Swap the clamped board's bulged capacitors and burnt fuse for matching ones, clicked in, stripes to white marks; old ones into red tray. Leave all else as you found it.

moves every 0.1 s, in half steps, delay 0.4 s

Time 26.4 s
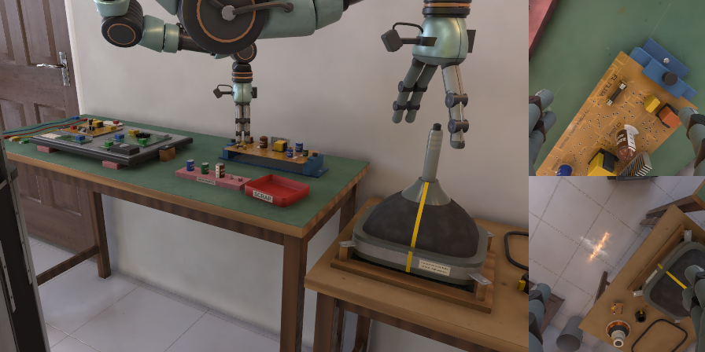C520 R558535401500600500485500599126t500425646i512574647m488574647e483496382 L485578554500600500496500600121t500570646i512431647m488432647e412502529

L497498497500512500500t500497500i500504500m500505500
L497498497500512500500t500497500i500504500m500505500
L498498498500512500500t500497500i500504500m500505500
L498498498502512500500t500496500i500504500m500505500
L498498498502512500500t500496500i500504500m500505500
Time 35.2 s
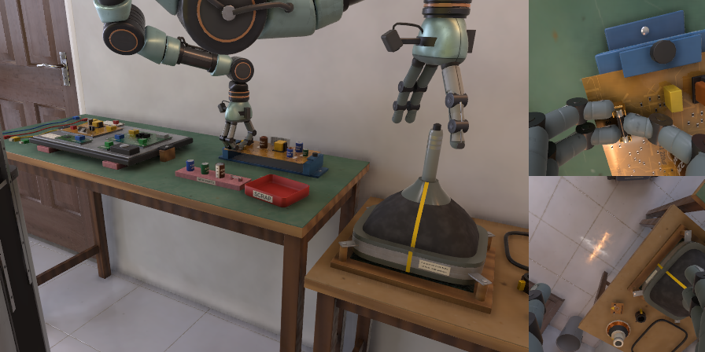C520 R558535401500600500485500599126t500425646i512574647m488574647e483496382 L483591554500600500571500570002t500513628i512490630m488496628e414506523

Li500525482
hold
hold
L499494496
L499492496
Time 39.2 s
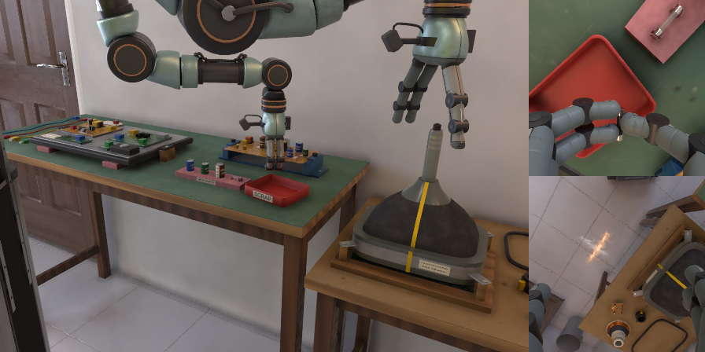C520 R558535401500600500485500599126t500425646i512574647m488574647e483496383 L506588498500600500484500599000t500511629i512495630m488495630e428519486

hold
Lm500517486
hold
L498498500
L498498502
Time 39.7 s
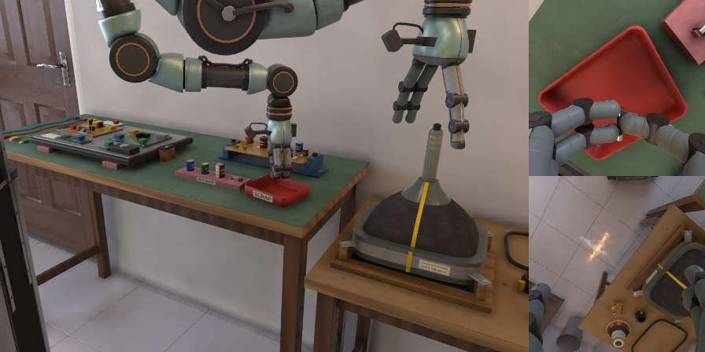C520 R558535401500600500485500599126t500425646i512574647m488574647e483496383 L509591493500600500479500598000t500511629i512495630m488495630e431519481

hold
hold
hold
L498514498
L498530498
L498538498
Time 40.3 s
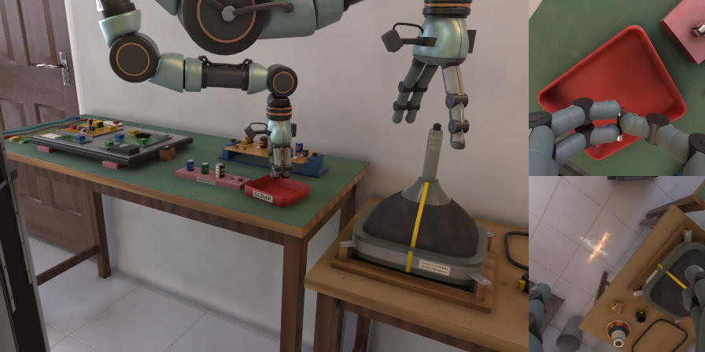C520 R558535401500600500485500599126t500425646i512574647m488574647e483496382 L509591493500600500479500598000t500512629i512495630m488495630e431519481

L498540498
L498530498
L498518500502500500500
L498508500i500512492m500517485
hold
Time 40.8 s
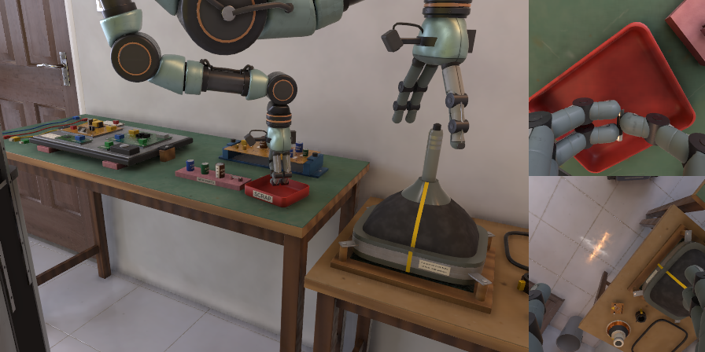C520 R558535401500600500485500599126t500425646i512574647m488574647e483496382 L509596493500600500479500598000t500511629i512495630m488495630e432519481

hold
Lt500488493i500510494m500514489
Lt500496498i500503498m500505497
Lt500501500i500499500m500499500
Lt500502500i500498500m500498500
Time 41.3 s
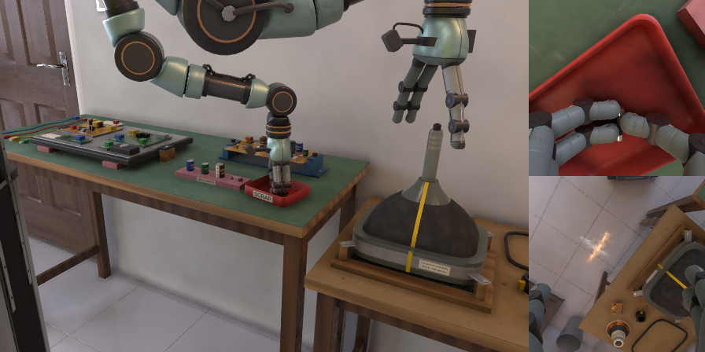C520 R558535401500600500485500599126t500425646i512574647m488574647e483496382 L509601493500600500479500598000t500511629i512494630m488495630e433519481

Lt500504500i500496500m500496500
Lt500505500i500493500m500493500
Lt500503500i500492500m500492500
Lt500501500
hold
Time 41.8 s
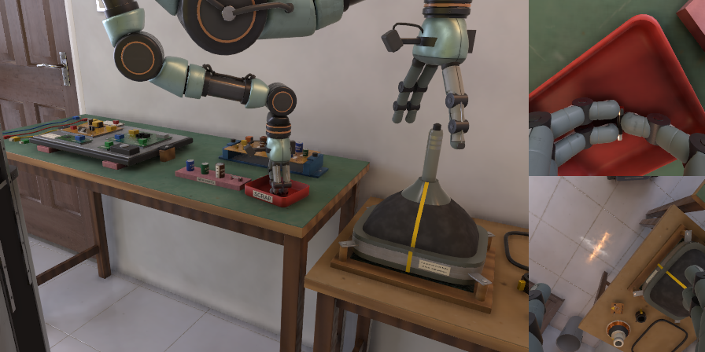C520 R558535401500600500485500599126t500425646i512574647m488574647e483496383 L509601493500600500479500598001t500513629i512494631m488494630e433519481

hold
hold
hold
L498484498
L498466498
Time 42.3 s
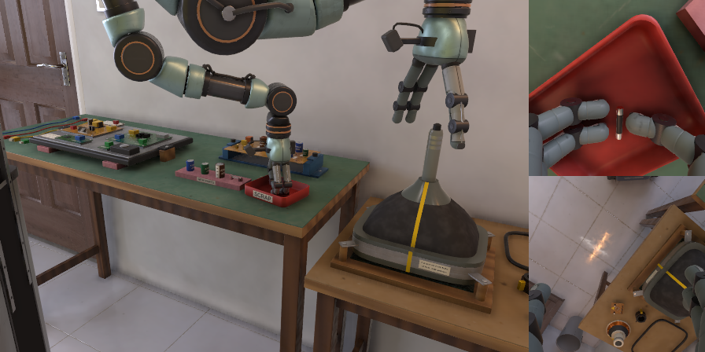C520 R558535401500600500485500599126t500425646i512574647m488574647e483496383 L509601493500600500479500598014t500516629i512485631m488485630e433519481

L491440504497500497500
L478424511494500493500
L449440530493500487500
L421468549490500484500
L405488559490500482500
L410496555490500482500
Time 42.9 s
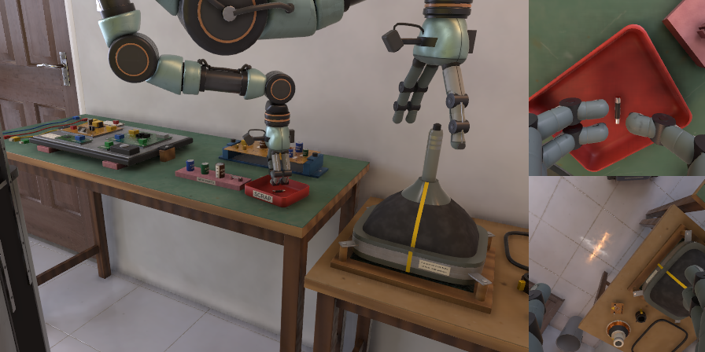C520 R558535401500600500485500599126t500425646i512574647m488574647e483496383 L508592494502600499479501598014t500516629i512485631m488485630e430519481

L428498543491502488500
L451498530494502493500
L476498514
hold
hold
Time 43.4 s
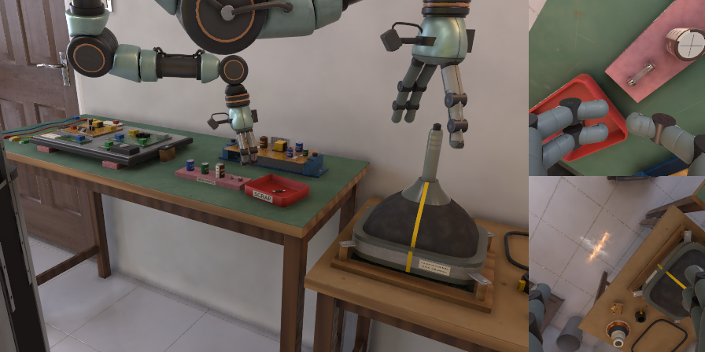C520 R558535401500600500485500599126t500425646i512574647m488574647e483496382 L488586506516598491480512597014t500516629i512485631m488485630e403518499

hold
Lt500500501m500499501
Lt500506507i500493506m500493507
Lt500524517i500476516m500475516
Lt500545517i500460517m500460517
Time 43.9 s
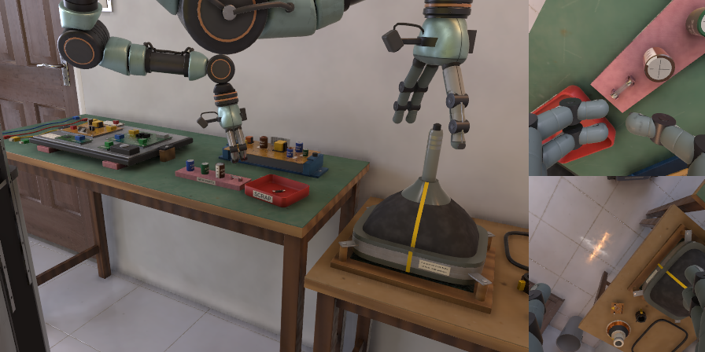C520 R558535401500600500485500599126t500425646i512574647m488574647e483496382 L484586509518598490481514597014t500516629i512485631m488485630e395514506

Lt500545510i500454510m500454510
Lt500536500m500468502
Lt500519497i500478498m500479498
Li500490498m500490498
hold
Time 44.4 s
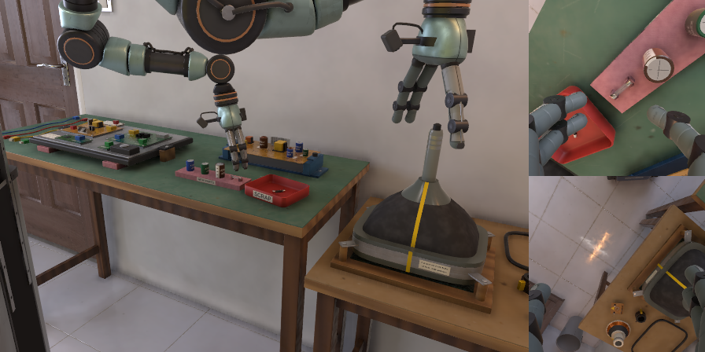C520 R558535401500600500485500599126t500425646i512574647m488574647e483496382 L484586509518598490481514597076t500548648i512455648m488455648e395514506

Lt500496500i500504499m500504499
Lt500486502i500513502m500512502
Lt500468506i500533506m500533506
Lt500469505i500535504m500535504
Lt500473502i500531501m500531501
Lt500483498i500520497m500520497
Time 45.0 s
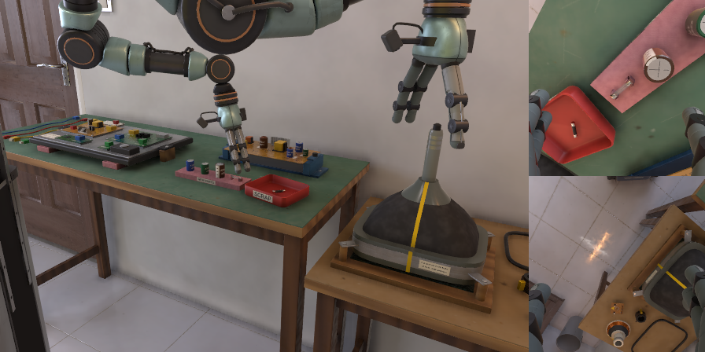C520 R558535401500600500485500599126t500425646i512574647m488574647e483496382 L484586509518598490481514597126t500573646i512428647m488428647e395514506

Lt500488497i500514496m500514496
Lt500487495i500510496m500510496
hold
Lt500494497
hold
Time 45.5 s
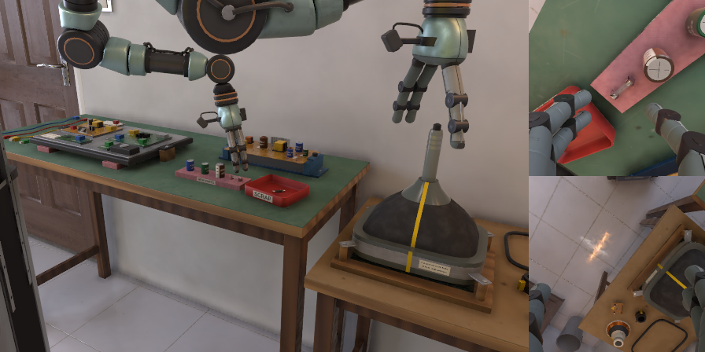C520 R558535401500600500485500599126t500425646i512574647m488574647e483496382 L484586509518598490481514597049t500535651i512469651m488469651e395514506

hold
L498510498
L498524498
L498532498
L498532500
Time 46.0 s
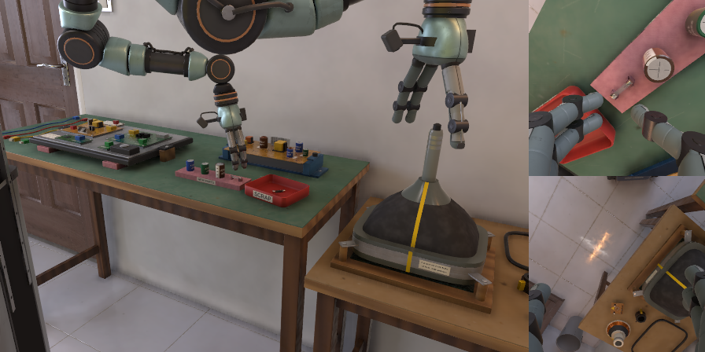C520 R558535401500600500485500599126t500425646i512574647m488574647e483496382 L484586509518598490481514597027t500522646i512479647m488478647e395514506

L500526500
L500518498
hold
hold
L497506497t500502502
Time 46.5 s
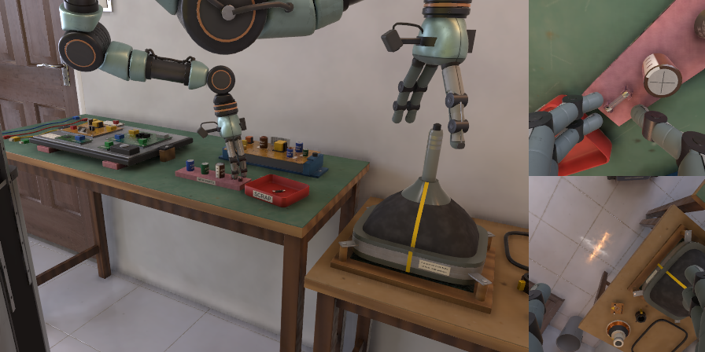C520 R558535401500600500485500599126t500425646i512574647m488574647e483496382 L484593510518598490481514597027t500522646i512479647m488478647e397515504

Lt500503502
Lt500502502i500508500
Lt500496501i500522494
Lt500477496
Li500515494
Li500512494
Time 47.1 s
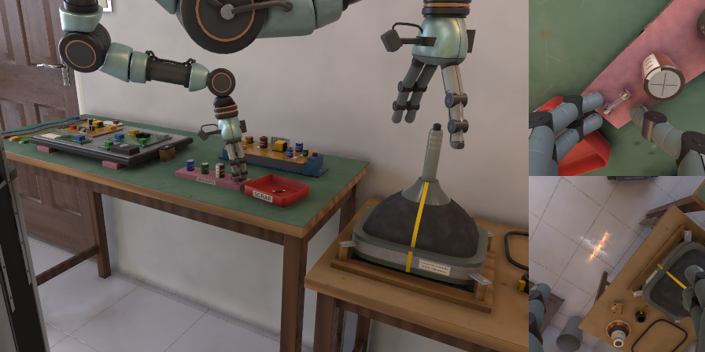C520 R558535401500600500485500599126t500425646i512574647m488574647e483496382 L484594510518598490481513597026t500522645i512479647m488478647e397515503

Lt500489496i500515492
Lt500487495i500520489
Lt500485494i500524485
Li500525484
Li500526482
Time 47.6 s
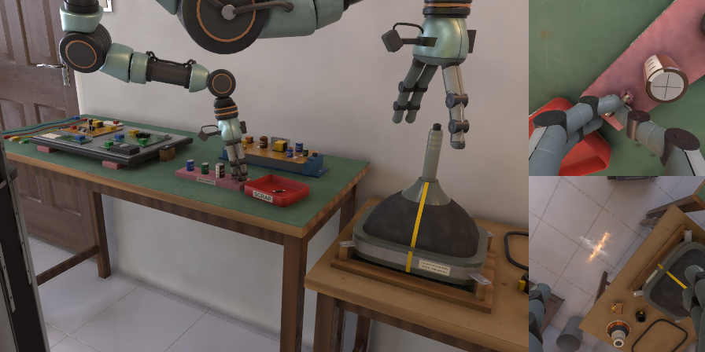C520 R558535401500600500485500599126t500425646i512574647m488574647e483496382 L484595509518598490481514597002t500506645i512495643m488478647e398516503

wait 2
L498492498
L497480505
L498466527502498500500
L500460555504498501500
L500464582508496500500
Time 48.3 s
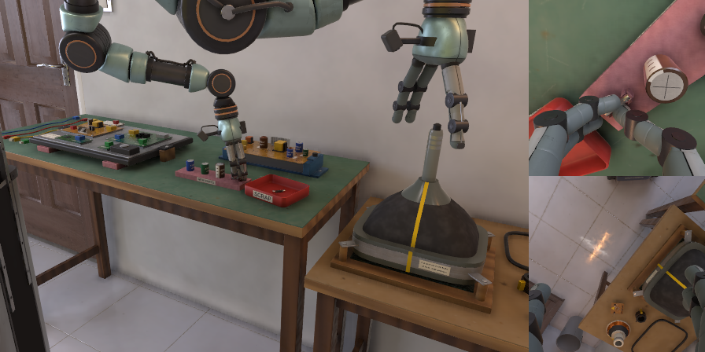C520 R558535401500600500485500599126t500425646i512574647m488574647e483496382 L484595509518598490481514597001t500505645i512495643m488478647e398516503

L501472596510496500500
L501474604511496502500
L503474602511496502500
L503474602511494502500
L501476594511494502500
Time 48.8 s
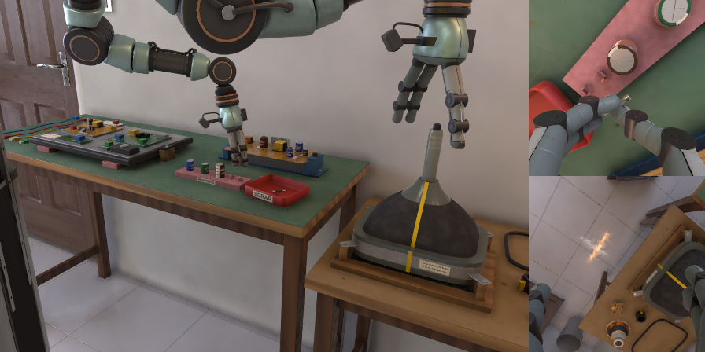C520 R558535401500600500485500599126t500425646i512574647m488574647e483496382 L484587520518598493479511597001t500504645i512495643m488478647e397511513

L501480578
L499486551
L497492523502500500500
L497494507
hold
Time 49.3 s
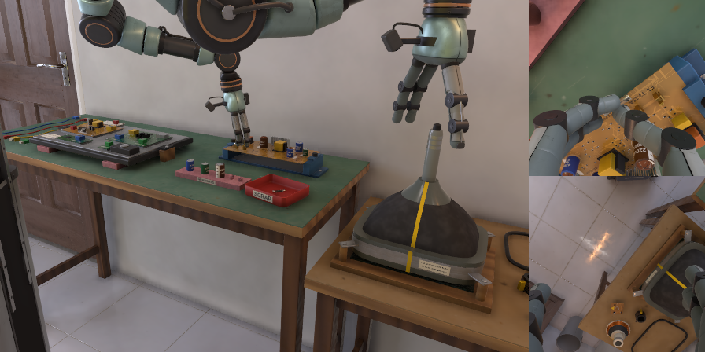C520 R558535401500600500485500599126t500425646i512574647m488574647e483496382 L485582547516599503475502597001t500504645i512495643m488478647e401501528

hold
hold
hold
L499498496
hold
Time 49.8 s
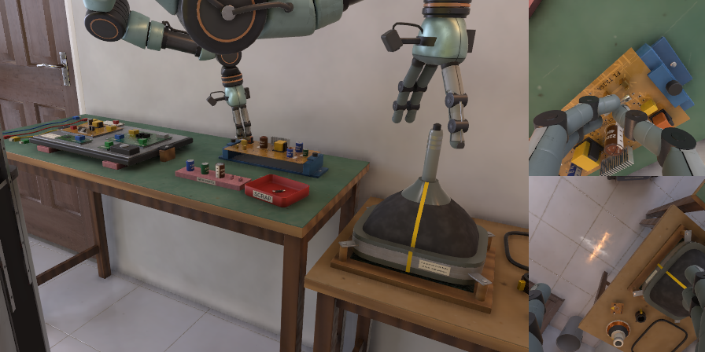C520 R558535401500600500485500599126t500425646i512574647m488574647e483496382 L485580555517599504474500597001t500504645i512495643m488478647e402499531

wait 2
L499512496502498502500
L501526496503496505500
L501528496
L499520496
L498508498
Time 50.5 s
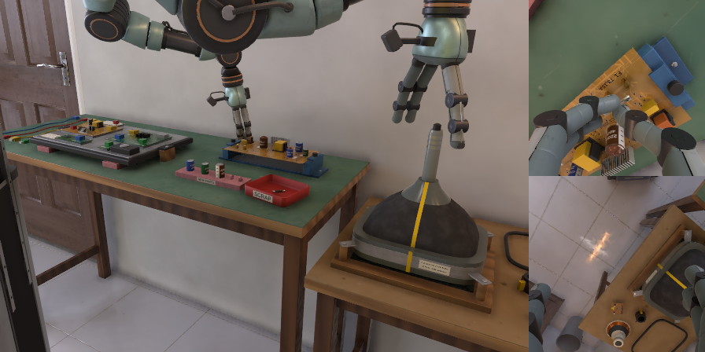C520 R558535401500600500485500599126t500425646i512574647m488574647e483496382 L485580554517599504474500597001t500504645i512495643m488478647e402499531

hold
hold
hold
L496494499
L496490499
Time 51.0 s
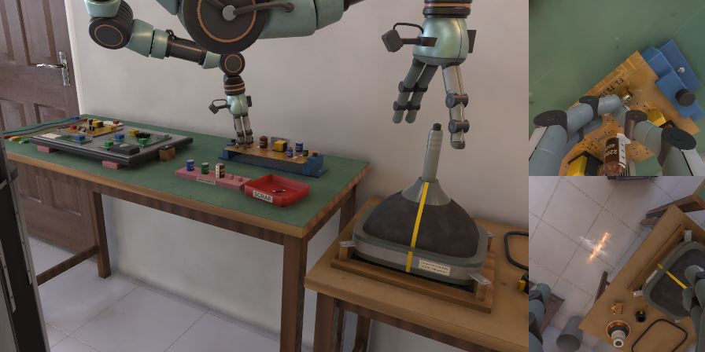C520 R558535401500600500485500599126t500425646i512574647m488574647e483496382 L486585554514599506473498596001t500504645i512495643m488478647e405503527

L496486499
hold
L498496498
L498504498
L500508498
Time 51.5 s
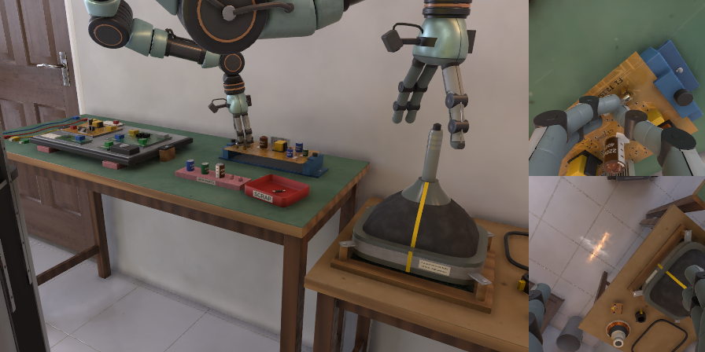C520 R558535401500600500485500599126t500425646i512574647m488574647e483496382 L485585554514599506472498596001t500504645i512495643m488478647e405503527

L500506498
hold
hold
L499494496
L499490496
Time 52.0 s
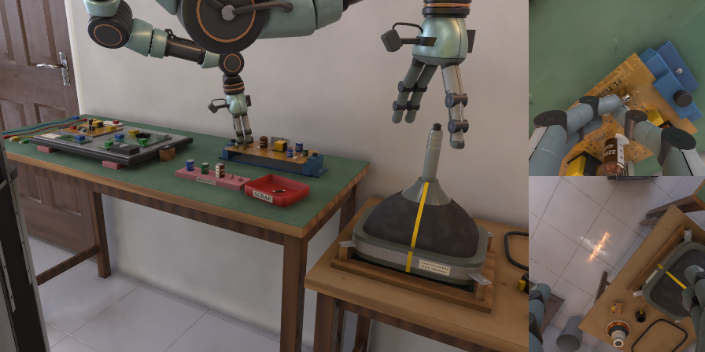C520 R558535401500600500485500599126t500425646i512574647m488574647e483496382 L485585554514599506473498596000t500504645i512495643m488478647e405503527

L499488496
L498490498
L498496498
L498504498
L500508498
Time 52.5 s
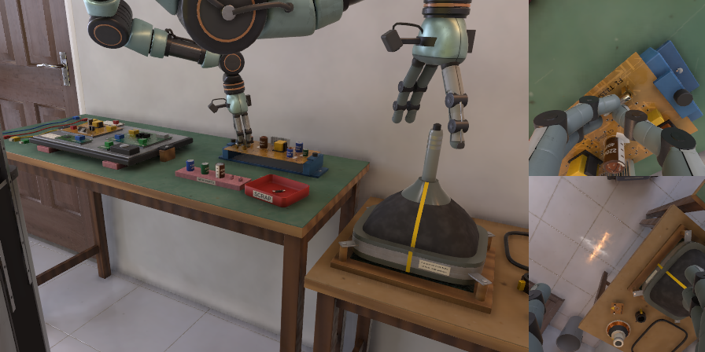C520 R558535401500600500485500599126t500425646i512574647m488574647e483496382 L485585554514599506473498596000t500504645i512495643m488478647e405503527

L500506498
hold
hold
L498506498
L498512498
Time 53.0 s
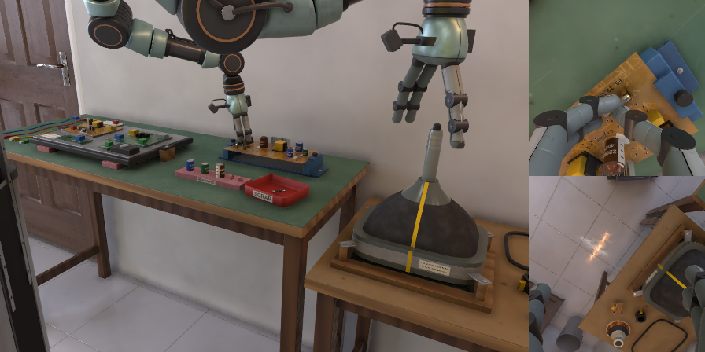C520 R558535401500600500485500599126t500425646i512574647m488574647e483496382 L485585554514599506473498596000t500504645i512495643m488478647e405503527

L498516498
L498520498
L498522498
L496528499i500510496
L496528499i500514494
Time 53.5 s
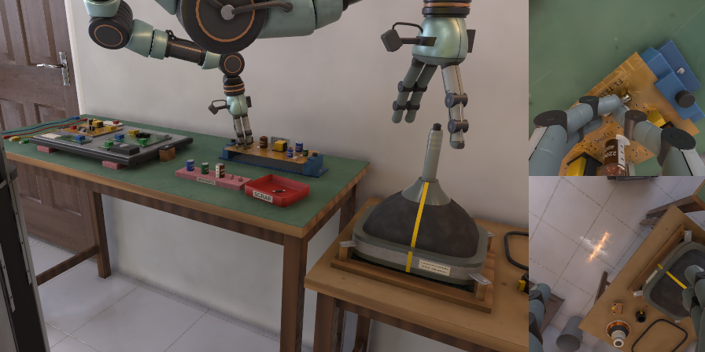C520 R558535401500600500485500599126t500425646i512574647m488574647e483496382 L485586554514599506473498596000t500504645i512495643m488478647e405503526

L496526499i500518492
L496518499i500522491
L496510499i500521492
L496504499
L496500499
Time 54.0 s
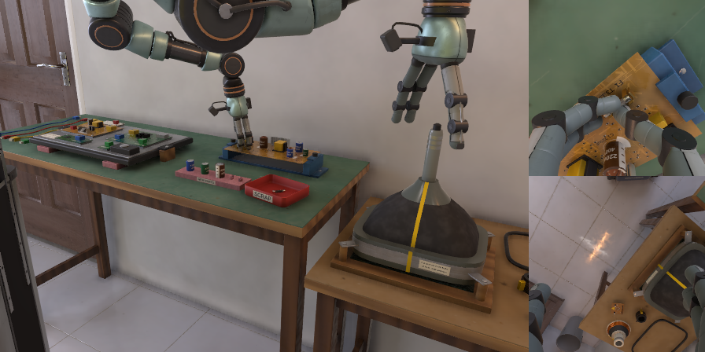C520 R558535400500600500485500599126t500425646i512574647m488574647e483496382 L486587554515599506473498596001t500505645i512495641m488478647e407504526

L496500499
L496500501
hold
Li500506495
Li500510491
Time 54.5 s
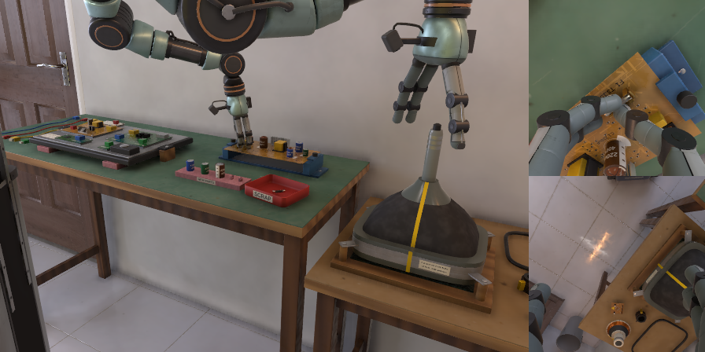C520 R558535401500600500485500599126t500425646i512574647m488574647e483496382 L486586554514599506473498596001t500505645i512496644m488478647e406504526

Li500512491
Li500518488
L499496494i500524484
L499494494i500526482
L497492495
hold
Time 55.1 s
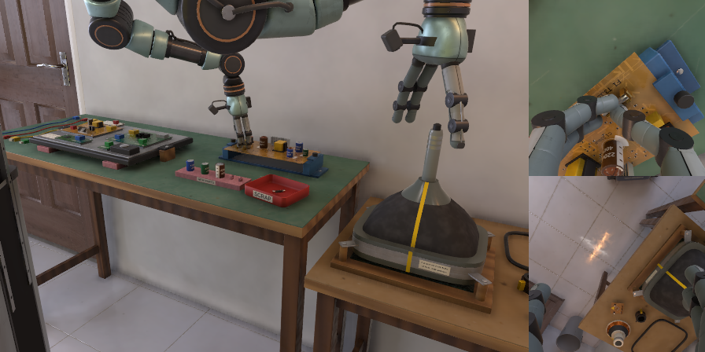C520 R558535401500600500485500599126t500425646i512574647m488574647e483496382 L485586555514599506473498596000t500502644i512493643m488478647e405503527

hold
hold
Lt500517501i500483501
Lt500522500i500482500
Lt500520498i500484499
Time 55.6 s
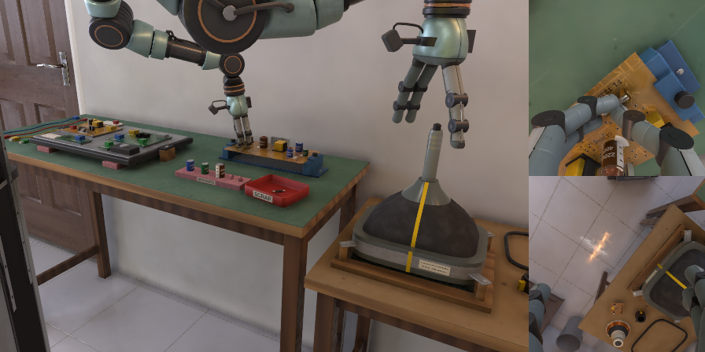C520 R558535401500600500485500599126t500425646i512574647m488574647e483496382 L485586555514599506473498596000t500502644i512493643m488478647e405503527

L498496498t500513499i500488501
Lt500502501i500498503
Lt500497502i500502503
Li500505503
Li500504501
hold
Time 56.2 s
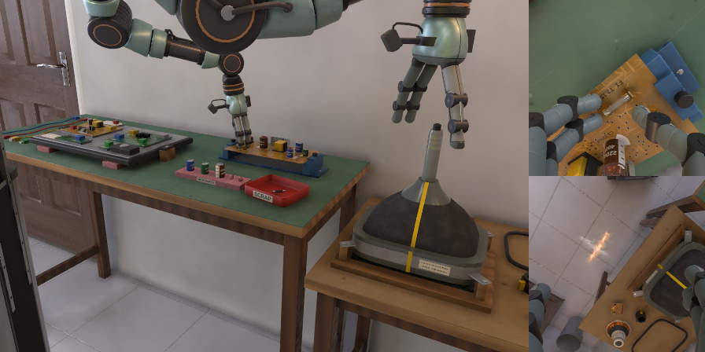C520 R558535401500600500485500599126t500425646i512574647m488574647e483496382 L485585554514599506473498596029t500524643i512476643m488478647e405503527

hold
hold
hold
L502484500t500510500i500491500m500493500
L506472501500502500500t500511500i500490500m500492500
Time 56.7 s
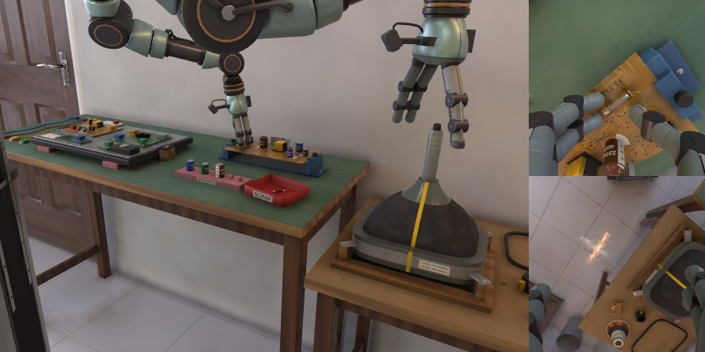C520 R558535401500600500485500599126t500425646i512574647m488574647e483496382 L485585554514599506473498596024t500520645i512480646m488478647e405503527

L519470504499512504500
L533474509498524509500t500504500
L541478511497530513500
L541480511497532513500
L541482509499532513500
L537482510500530510500
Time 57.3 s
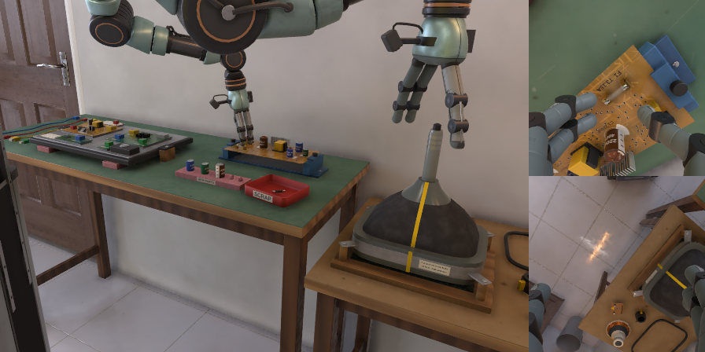C520 R558535401500600500485500599126t500425646i512574647m488574647e483496382 L487582555513599505476498597041t500530645i512472646m488472647e406502528

L530484507500522508500
L524486505499514506500
L513492501
hold
hold
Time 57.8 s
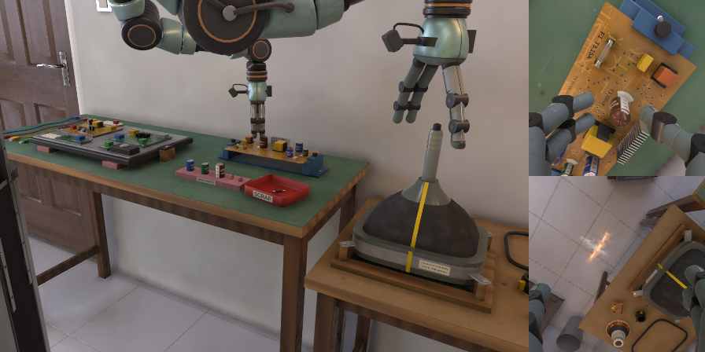C520 R558535401500600500485500599126t500425646i512574647m488574647e483496382 L498577558503600500504500600043t500531645i512470646m488471647e425503526

hold
hold
L500512498t500496500i500504500m500505500
L500528498t500495500i500505500m500506500
L499534496
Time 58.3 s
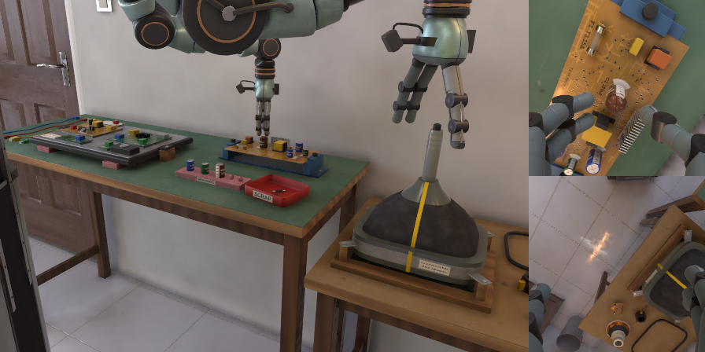C520 R558535401500600500485500599126t500425646i512574647m488574647e483496382 L501576559500600500510500599043t500531645i512470646m488471647e431503525

L497526497t500495500i500505500m500506500
L497514497t500496500i500505500m500506500
Lt500496500i500505500m500506500
Lt500496500i500505500m500506499
Lt500496500i500505500m500506499
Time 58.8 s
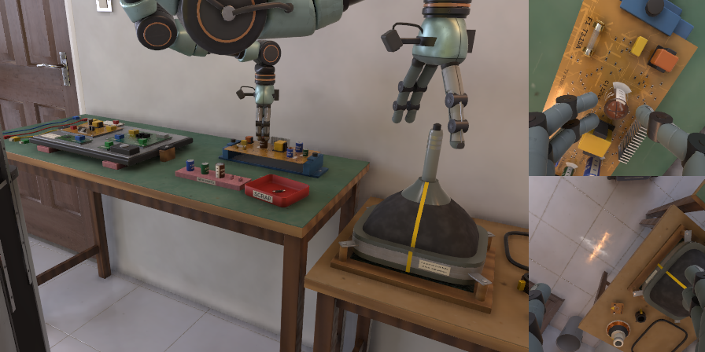C520 R558535401500600500485500599126t500425646i512574647m488574647e483496382 L501581559500600500510500599034t500527645i512474646m488475647e433503523

L500498498t500496500i500505500m500505500
Lt500501500i500505500m500501500
Lt500501500i500505500m500499500
Lt500499500i500500499m500501500
Lt500481493i500512495m500514495
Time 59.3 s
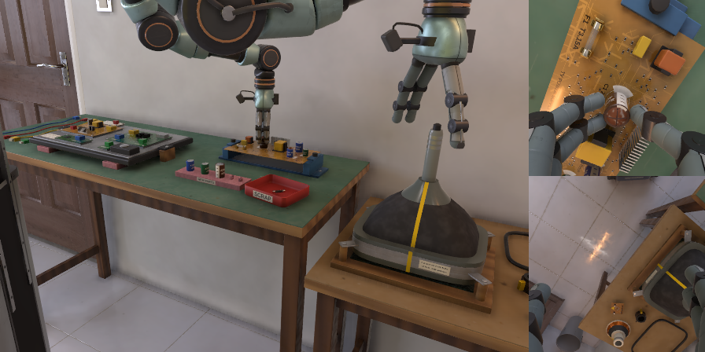C520 R558535401500600500485500599126t500425646i512574647m488574647e483496382 L501583559500600500510500599021t500521645i512481646m488484646e433503522

Lt500469484i500522489m500525489
L498496498t500472486m500522490
Lt500470483i500524488m500525487
Lt500470483i500525488m500526487
Lt500469482
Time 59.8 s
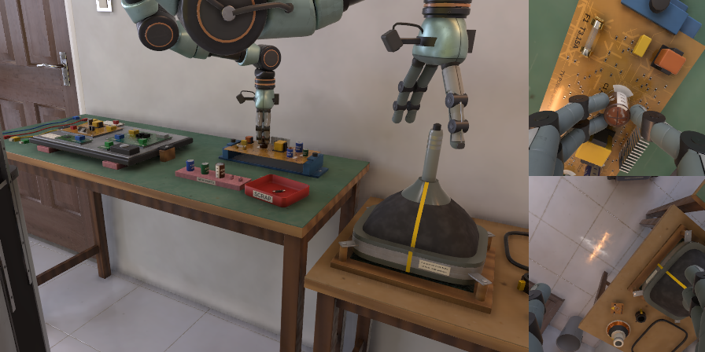C520 R558535401500600500485500599126t500425646i512574647m488574647e483496382 L501583559500600500510500599017t500519645i512485646m488485647e434503522

L498486498t500468481i500526487m500527486
L497474497
L500460492t500465478i500528485m500529484
L503450477502496500500t500462475i500531483m500532482
L505470441500480500500t500461473i500533481m500534480
L513488413500464500500
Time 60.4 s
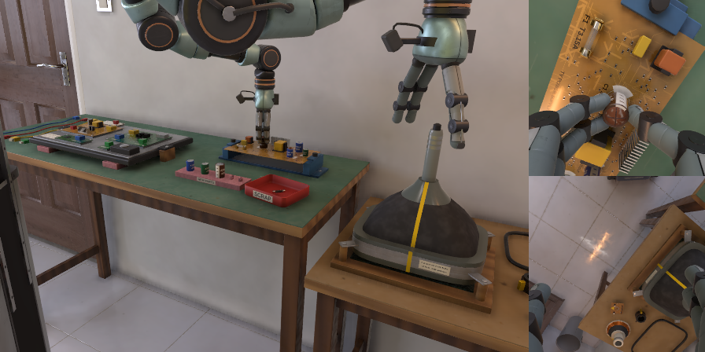C520 R558535401500600500485500599126t500425646i512574647m488574647e483496382 L501583559500600500510500599014t500517644i512486646m488486646e433503522

L520504391500454500500
L523512384500450500500
L520516381500448500500
L520514383500448500500
L520514381498446500500
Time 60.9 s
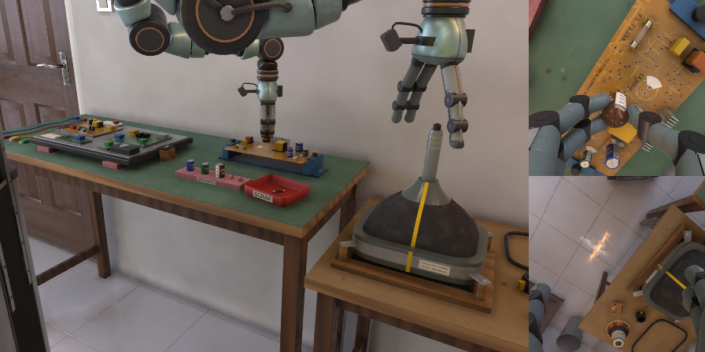C520 R558535401500600500485500599126t500425646i512574647m488574647e483496382 L504576546500600501492499600013t500516644i512486646m488486646e429506520

L520516381498446500500
L519516387500452500500
L518512399500460500500
L513508423500474498500
L507504451500488498500
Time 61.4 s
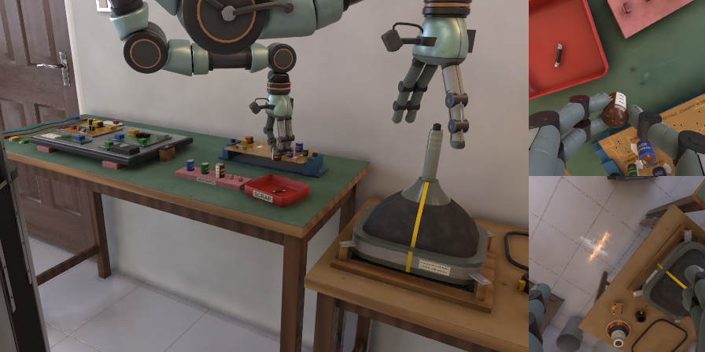C520 R558535401500600500485500599126t500425646i512574647m488574647e483496383 L510581515500600500447500585013t500516644i512486646m488486646e432515500

L502502475500496500500
hold
hold
Lt500462474m500535479
hold
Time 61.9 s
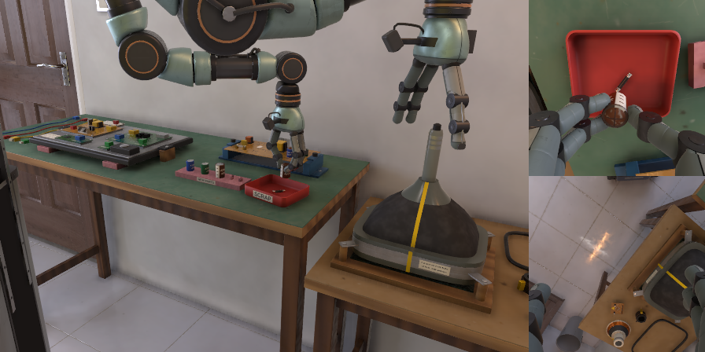C520 R558535401500600500485500599126t500425646i512574647m488574647e483496383 L514584495500600500427500569013t500516644i512486646m488486646e435518483

hold
hold
L496498501
hold
L498498500
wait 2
